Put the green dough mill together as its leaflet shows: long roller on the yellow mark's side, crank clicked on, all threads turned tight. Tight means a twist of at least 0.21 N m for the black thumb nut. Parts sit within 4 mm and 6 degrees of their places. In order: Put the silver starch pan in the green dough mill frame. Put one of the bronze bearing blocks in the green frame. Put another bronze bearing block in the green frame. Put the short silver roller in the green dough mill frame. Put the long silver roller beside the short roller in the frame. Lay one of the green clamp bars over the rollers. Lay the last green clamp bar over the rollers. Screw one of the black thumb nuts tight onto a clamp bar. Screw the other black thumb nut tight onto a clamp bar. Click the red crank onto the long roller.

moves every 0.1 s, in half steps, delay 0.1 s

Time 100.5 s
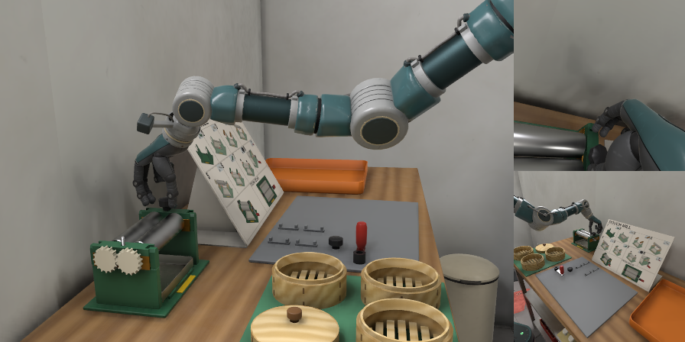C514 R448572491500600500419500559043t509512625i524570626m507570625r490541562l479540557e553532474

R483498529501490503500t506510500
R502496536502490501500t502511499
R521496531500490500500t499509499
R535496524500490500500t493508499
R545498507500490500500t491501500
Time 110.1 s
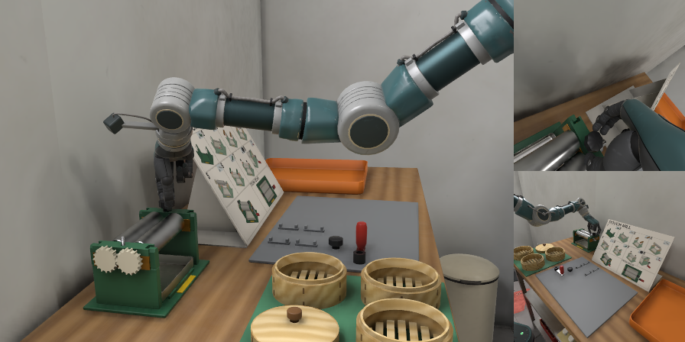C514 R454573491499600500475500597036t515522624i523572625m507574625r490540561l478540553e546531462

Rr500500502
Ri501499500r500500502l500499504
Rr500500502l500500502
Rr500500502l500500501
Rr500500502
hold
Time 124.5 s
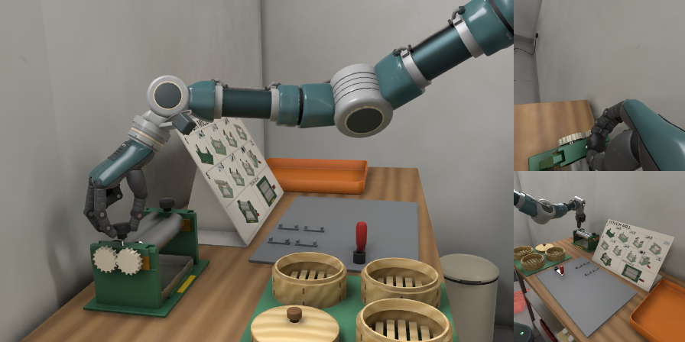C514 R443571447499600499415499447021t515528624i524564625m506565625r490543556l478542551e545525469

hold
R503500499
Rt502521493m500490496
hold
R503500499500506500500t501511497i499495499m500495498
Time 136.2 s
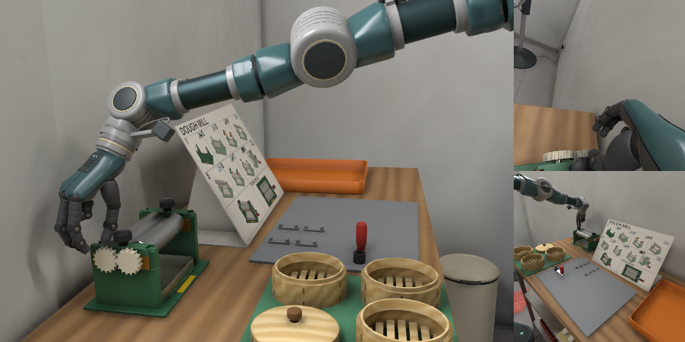C514 R434573442500600499431499428026t513530623i523571625m506570625r490540566l479539560e527502450

Rt500493501
Rt502492501
R512496503t503492501e508520512
R519496517502502501500t504492501e527562538
R529498528502504501500t504491502e539574550
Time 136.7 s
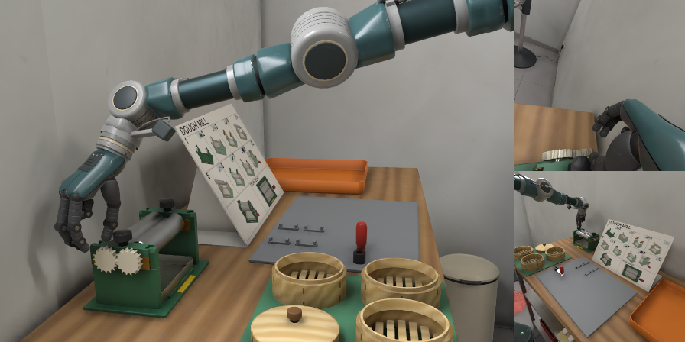C514 R434573442499600499431499428029t511527623i523571625m506570625r490540566l479539560e528503451

R542500529t505490502e545566553
R554502517500504500500t507488502
R553502504500504500500t508490502
R532496497t503499500
R511498496498502499500t499504499
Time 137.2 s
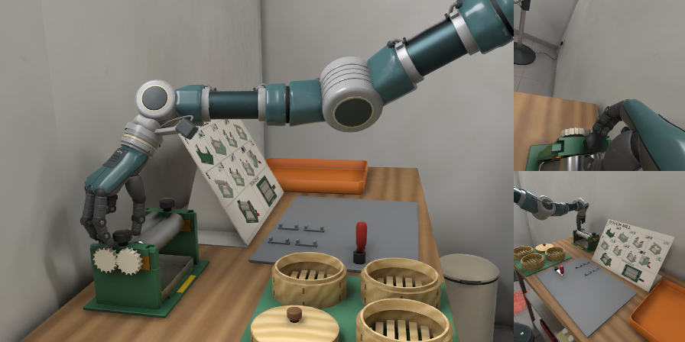C514 R443573448499600501429500430039t517517625i523571625m506570625r490540566l479539560e541523466

Rt498506499
hold
hold
R506496501500490500500
R505498498500480500500t500502500i500498500m500497500
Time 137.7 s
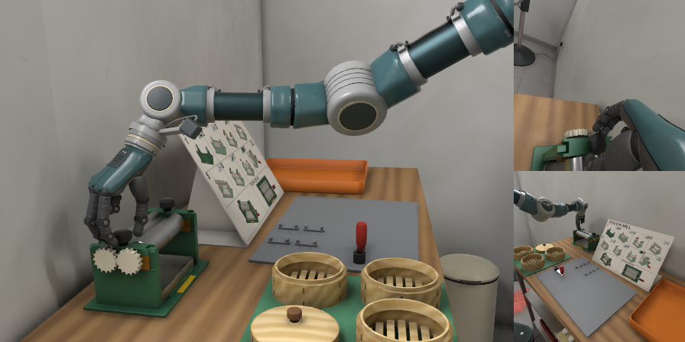C514 R444573447499600500428499430034t515522624i523571625m506571625r490540566l479539560e542524466

R503498497500468500500t500508500i500492500m500495500
R503498497500462500500t500504500i500496500m500495500
Rt500504500i500495500m501500500
R507496499502504501500t499500500i500499500m500499500
R509496500502524501500t501518495i499492498m500491497r500500498l500500499
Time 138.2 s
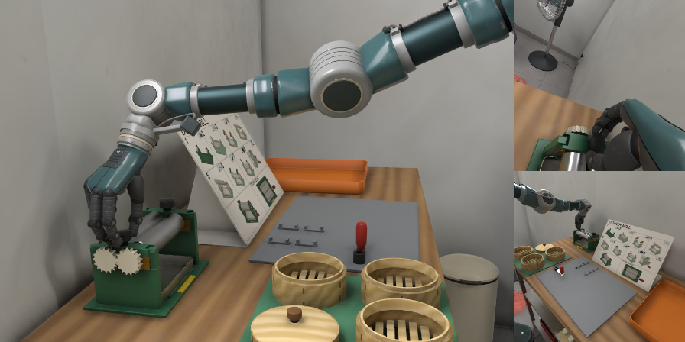C514 R443573447499600500447499415025t516526625i524566625m506567626r490540566l479539560e535515461

R507498499500538500500t503534486i498484494m499483492r500500497l500500497
R505498498500554500500t504534485i498483493m499482491r500500497l501500497
R504496500500568500500t505533485m499481491r500500497
R504494500499572502500t507536483i497483494m499480491r500500497l501501498
R503494499500574500500t508538481i496482493m499477490r500500497l500500498
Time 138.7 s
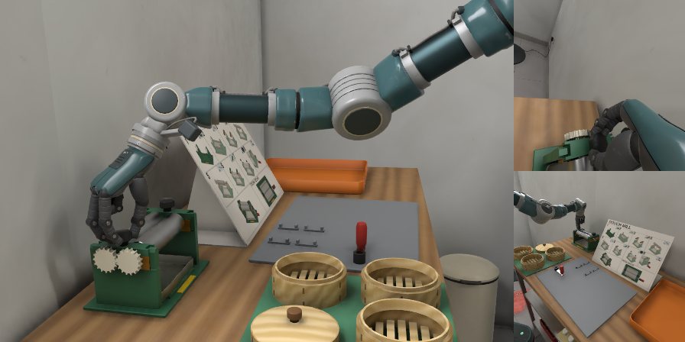C514 R444573447500600500418500443019t513531623i524562624m506567625r490540563l479539557e545527468

R503494499502578501500t508536482i497483493m499478490r500500497l500500498
R504494500502582501500t508533484i497484494m500479491r500501497l500500498
R504496502500588500500t508531487i498486495m501481492l500501498
R504494502501592498500t509528488i497487495r500501498l500501498
R505494502501596498500t510527489i498488496m499481492r500501498l500501498
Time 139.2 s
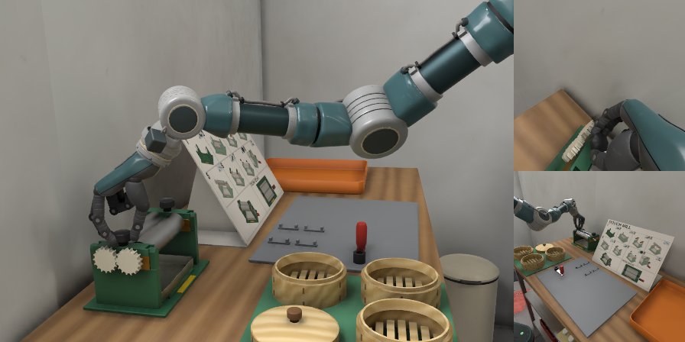C514 R444573446499600499401499512019t511531623i524562624m506568625r490541558l479540553e550534465

R505494502503596499500t511525490m498482493
R507494503503588497500i498489496m498482493r500501499l500501499
R509494504502576496500t513523491m499481492r499501499
R509494504502566496500t515522492m500480492r499502499
R512496508502560496500i496491497
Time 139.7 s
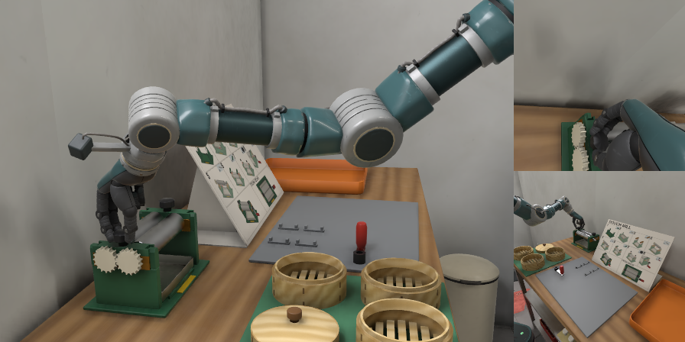C514 R443573446498600498438500579018t510533623i526561624m506570626r490542556l478542551e542532448

R515494506502552496500t505522491i496492497m499476490
R519494506502544496500t497519491i497494497m499481493
R522494505502528496500t495516493i498493497m499480492
R524496504t495512495i499494498m499481493
Rt494510496i499494498m498484494
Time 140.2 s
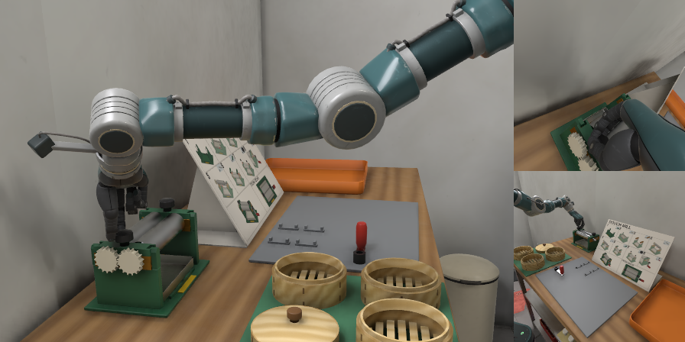C514 R441573447498600499474501597001t524545619i522556623m507567625r490543556l478542551e534523438

Rt493507498i499495499m498485495
Rt492502500i500498500m499488496
Rt492495503i500500501m499491497
Rt491489504i501506502m500497498r500498502l501499502
Rt490479505i501513502m500504499r500499504l501497504
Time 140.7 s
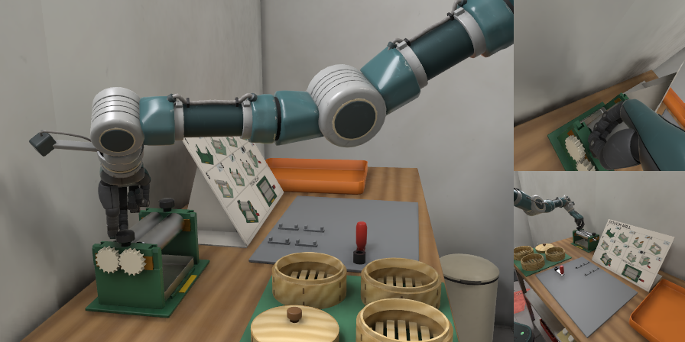C514 R442573447498600499475501597000t525548619i523554623m507564626r490543556l478542551e534523438

Rt489475505i501515501m500508499r500498509l501498507
Rt488473504m500509499
Rt486477502i500506500m500505500
Rt492490500r500500502l500500502
Rt498500500
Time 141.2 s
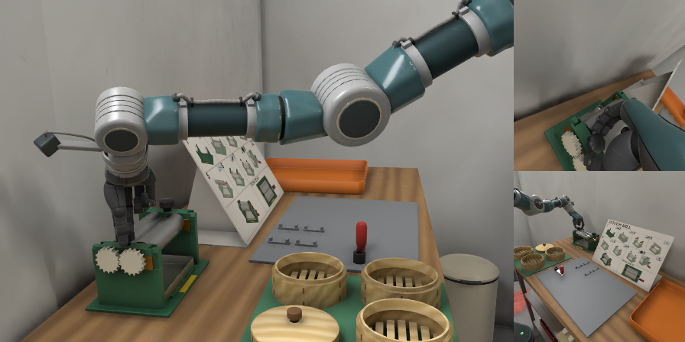C514 R444573447499600499476501597038t516519624i524571625m507573625r490540565l479539558e535523438

Rt501505500
hold
hold
Rt501501500
hold
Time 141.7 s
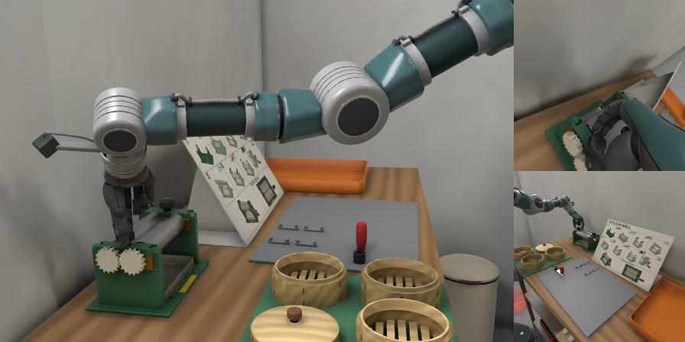C514 R444573447500600499475501597037t514521624i524572625m507573625r490541566l478539560e534522437

R504498500500490500500
R504498500500458500500t501507499i500496499m499497499r500500499l501500499
R504498500500428500500t500501500i500499500m499500500r500499500l501500500
R506498501499412502500t501508498i500496499m500496499r500500499l500500499e550552579
R504496500499404502500t500498501i500501501m500500501r500500501l500500501
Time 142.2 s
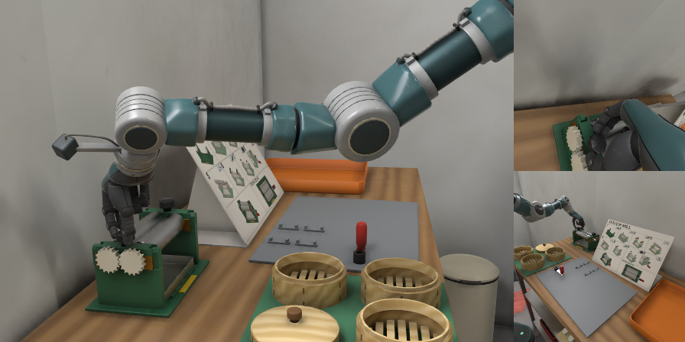C514 R444573447500600499442501581032t515524624i524570625m506571625r490540566l479539559e540530444

R504496500500402500500
R504498502500402500500
R503498499497402501500
R503496499497402501500
R502496501497404501500
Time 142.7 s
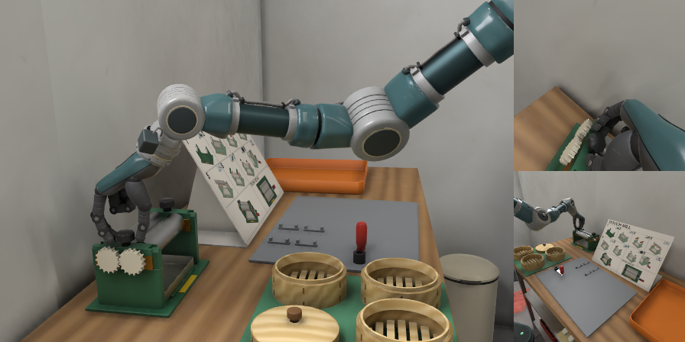C514 R445573447500600500400500504033t515523625i524571626m506571626r490540566l479539560e549534464

R500496500497406501500
R500496500497408501500
R500496500497410501500t500503500i500497500m500498500
R502496501497422501500t500506500i500493500m500494500
R503496497497440501500t500506500
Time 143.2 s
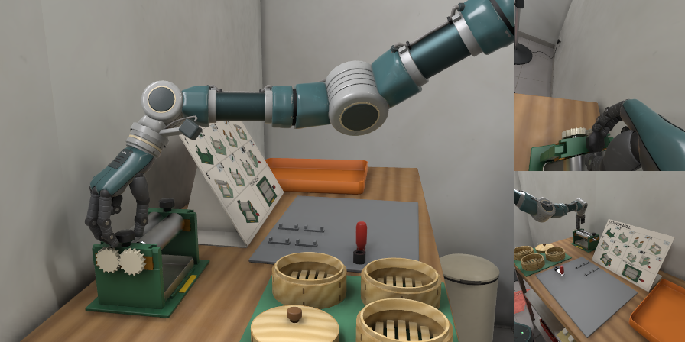C514 R444573448499600500431500427030t515524625i524569626m506570626r490540566l479539560e542524467

R506496496500468500500t500506500i500494500m500494500
R508494497502496501500t500512497i499493498m500495498r500500499l500500499
R507496499502520501500t502528489i498486495m500489494r500500497l500500497
R507496499500534500500t504537484i497482493m500486493l501500497
R505494498500552500500t505530488i498484494m500489495r500500497
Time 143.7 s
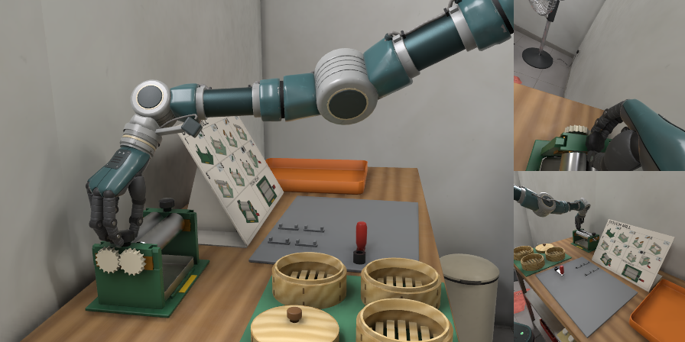C514 R444573448499600500439500421020t513529624i524565626m506563624r490540564l478539558e538518463

R503494497500568500500t506521493i498488496m499492497r500500497l501501497e544538535
R503494497501576503500t508522492m499491496
R503494499501580503500t512523492m499489496r500500497l500500498
R503494499500578500500t515522493r500501497l500500498
R503494497500572500500t518520493m499491496l500500498
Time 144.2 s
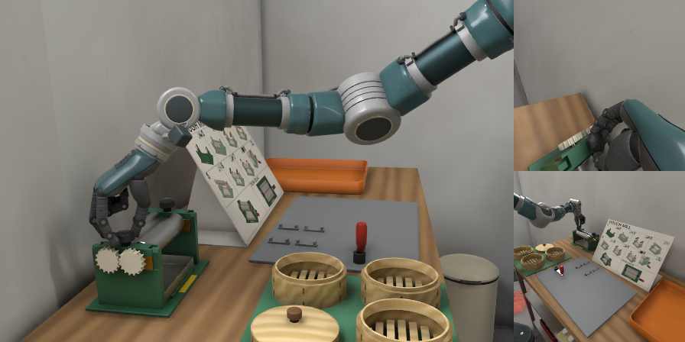C514 R444573448499600500404499473017t506532623i525564625m506562624r490540560l479540554e548529471

R507494490500564500500t516517495m499496498r500501497l500501498
R506494487500560500500t516514496i498490497m500501500l500501498
R506494487500554500500t509512496i498490497m500499500r500501498
R502494486498544499500t507512496i498490497m501500500l500501499
R500494485498528499500t507513497i498488497m500497500r500501499
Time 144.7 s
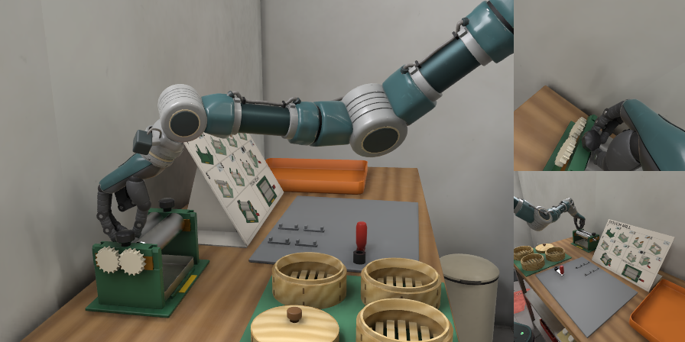C514 R445573449499600500404499528012t508535622i524565625m506558622r490542557l478541551e550533467

R502494486t510512497r500501499
Rt512511498
Rt512509499i499490498m500499500
Rt511506499i499493498m500501500
Rt505503500i499497499m501500500
Rt500500499i499500500m500500499
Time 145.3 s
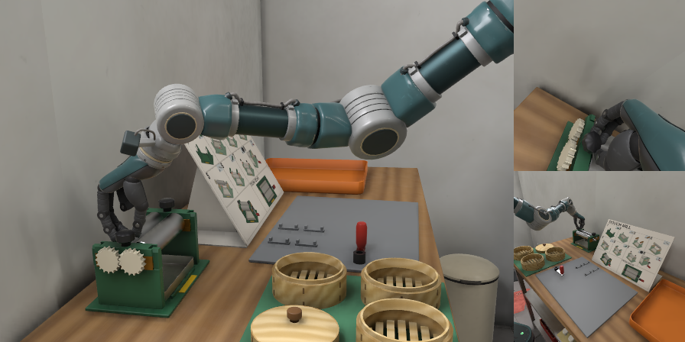C514 R445573449499600500407499536011t505535623i525563626m506557623r490543556l478542551e548534464

Rt500499500i500501500m500501500
Rt502499500i500502500
Rt503498500i500502499m500502500
Rt503496500i500503499m500503499
Rt508489501i500507499m500511500r500499504l501498502
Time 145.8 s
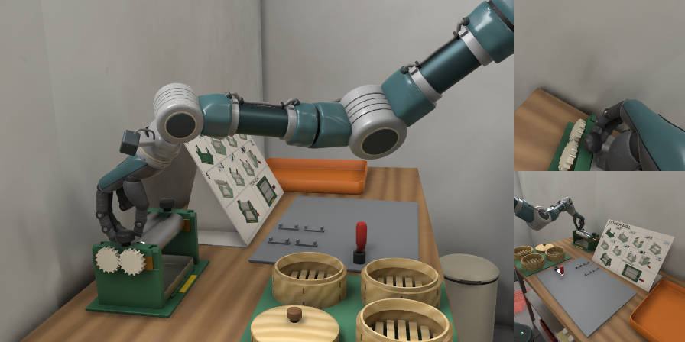C514 R445573448499600500407499536016t503532622i524567626m506560624r490543556l478542551e548533463

Rt511488502i500506500m501513501l501497503
Rt513490502i500503501m501511502r500498507l501498506
Rt506497501m500503501
Rt501501501i500499500m500499501r500500503l500500503
Rt498503500m500497500r500500502l500500502
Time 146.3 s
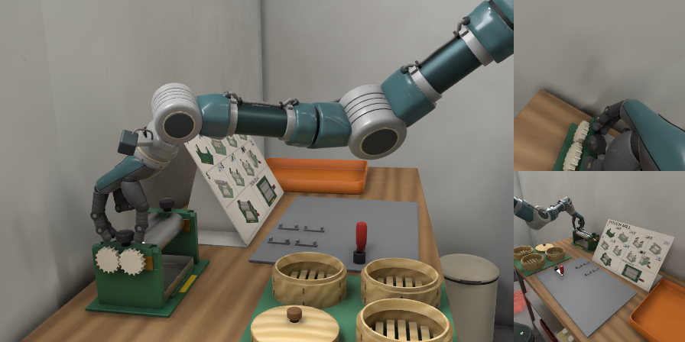C514 R444573446500600499406500535040t517519624i524573626m506575625r490540563l479539557e548533463

Rr500500502l500500502
hold
Rr500500501
hold
hold
R501498498
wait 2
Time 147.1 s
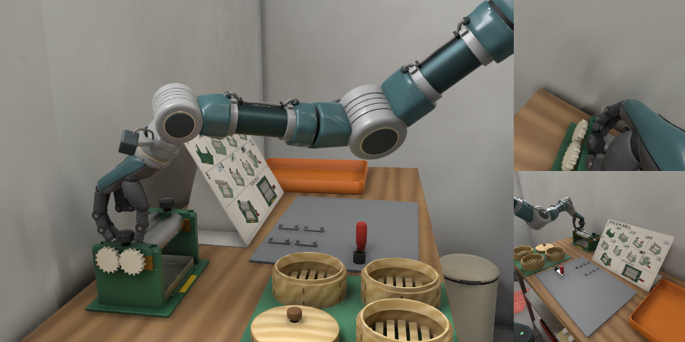C514 R444573447500600499406500535035t515522624i524572626m506572625r490540566l479539559e548533463

R505500498t500501500i500498500m500499500
R506500496t501504499i499497499m500498499
Rt502519495i499490497m500491497r500500498l500500499
Rt500504500i500495500m500496500r500500501l500500501
Rt499495501i500501501m500501501l500500501
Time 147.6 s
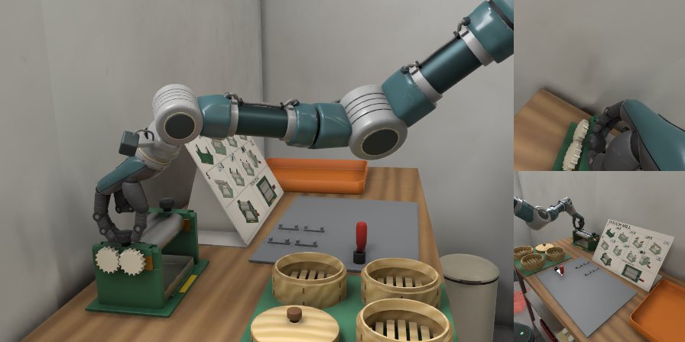C514 R445573447500600499406500535024t516528623i524566624m506568624r490540565l479539559e548534463

Rt501514496i499495499m500494498r499500500l500500499
Rt503532487i498486495m499486494r500500497l501500497
Rt505542479i497480492m499480491
Rr500500497l501501497
Rt506541479i497480492m500479491r500500497
R502494501500508500500r500500497l500500498
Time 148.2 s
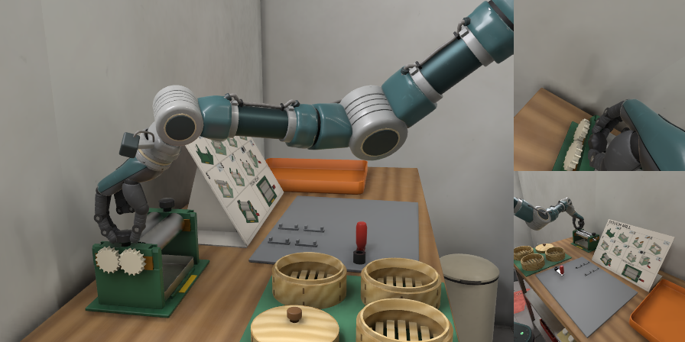C514 R445574446500600499406500535020t514530623i523565624m506566624r490540563l479539556e548534463

R503494499500518500500i498480493m499479491r500500497l500500498
R503494499500528500500l500500498
R504494500500538500500r500501497l500501498
R504494500500544500500t508541479i497483493l500501498
R504496500500546500500t509539481i497484494m498479491
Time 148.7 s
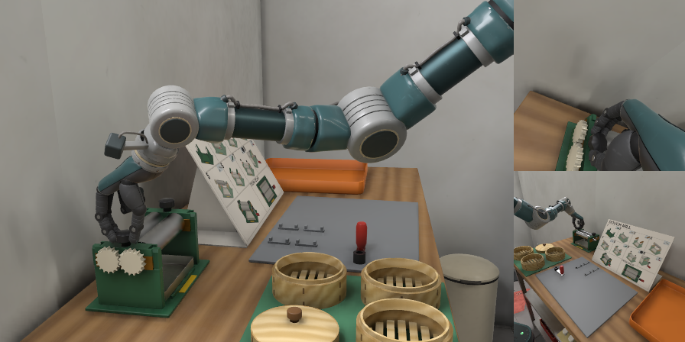C514 R444573446499600499415500553020t512530623i524563624m507567624r490541559l479540553e547534459

R504494500501546498500t511537482m498480491r499501499l500501499
R504494500501542498500t514535484i496486495l500501499
R506494501503526499500t515533485m498481492r500501499
Rt516532486i496487495r500501499
R504496500500502500500t517531487m498482493
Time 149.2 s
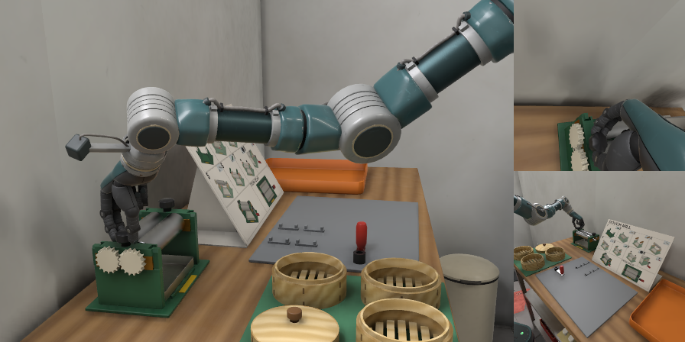C514 R444573446499600499439500579019t507531622i524563624m508567624r490542557l478542551e542532450

Rt518530487m498483493
hold
R504496500501504498500t518530488i498487496
R504496500501520498500t519530487m498484493
R504496500500536500500i497487495
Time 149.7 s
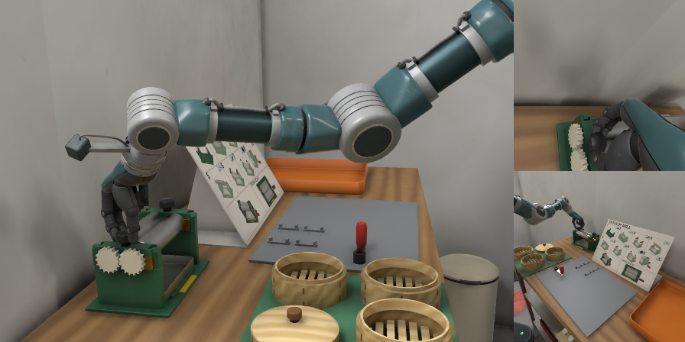C514 R444573447499600499439500579019t508531623i524564624m507566625r490542556l478542551e542531450

R503496497500528500500t519530487
hold
R502496496500504500500t519530487i496484495m500487495
Rt519531486i496483494m500489495
hold
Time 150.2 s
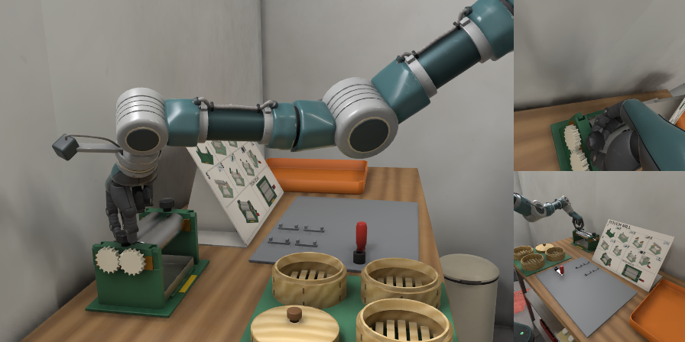C514 R445573447500600499453500588018t510531623i525565625m505563624r490542556l478542551e539529445

R499496497500500500500t514524491i497487496m500492497
R499496497500490500500t506508498i499495499m500497499
R500496496499482502500t500499500i500501500m500501500
R500496496499486502500t500499500i500502500
Rt501499500i500502500m500502500
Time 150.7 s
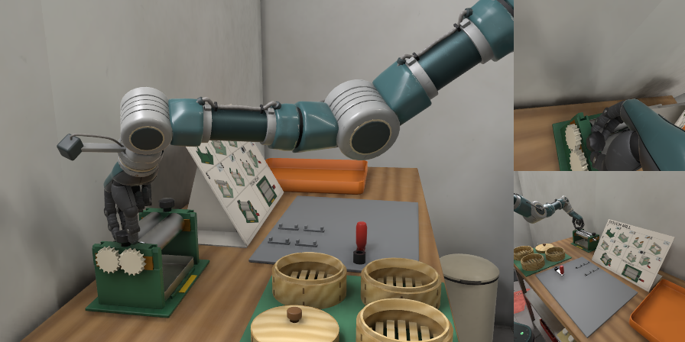C514 R445573447500600499446500584022t509529623i525567625m504564624r490542556l478542551e540530447

Rt501499500i500502500m500502500
R502498495500498500500t502495500i500505500m501505500r500499501l500499501
Rt505494500i499503500m501506500r500497503
R505496498t505495501m502506501r500498506l501498505
R506480501t503498501m501502501l501499503
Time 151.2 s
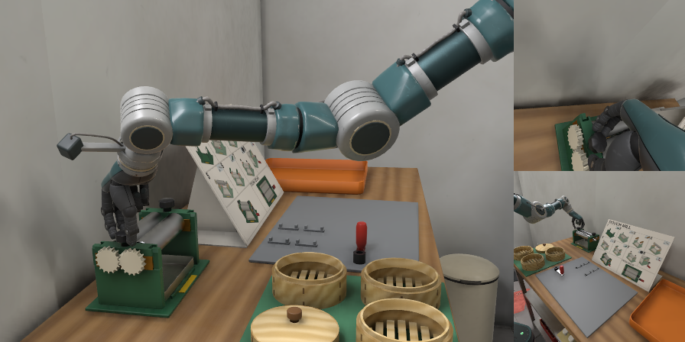C514 R444573446500600499445500584034t512523623i524571625m505572624r490540558l478541552e540530447

R506460501t501500501m501499501r500500503l501499506
R515444496r500500502
R527440492500498500500t501501500r500500502
R545446487r500500502l500500502
R554456487r500500502l500500501
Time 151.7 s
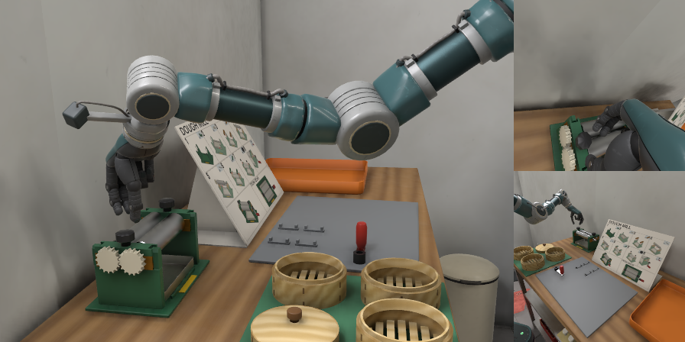C514 R448561446499600499444500583034t515522624i524571625m506572626r490540564l479539559e541531450

R539476491r500500502
R517492497
R503498497
hold
hold
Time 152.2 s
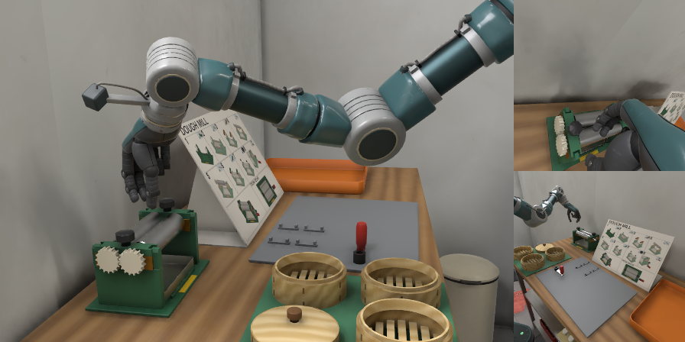C514 R455557445500600499444500583034t515523624i524571625m506572626r490540566l479539560e544534453

hold
Rt500499501i500502501m500499499
Rt500492501i499510502m499491494
Rt500480502i496522502m499476477
Rt500471499i495528498m500476463
Rt500474497i494522496m502486463
